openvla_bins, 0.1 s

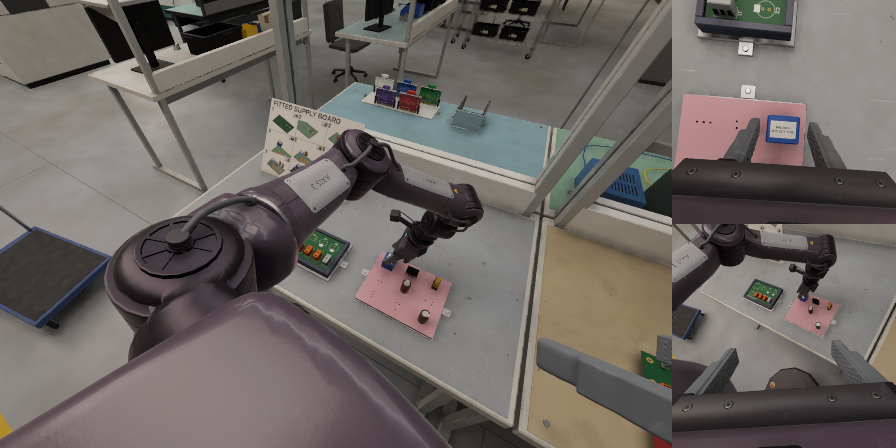R 208 96 194, -22 1 97, 97 7 22, 110. L 170 89 812, -36 43 83, 51 -65 56, 56. Base. Camera 741, 0 -66 -75

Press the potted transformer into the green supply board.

128 128 128 128 128 128 255 128 133 134 128 128 128 129 128 128 128
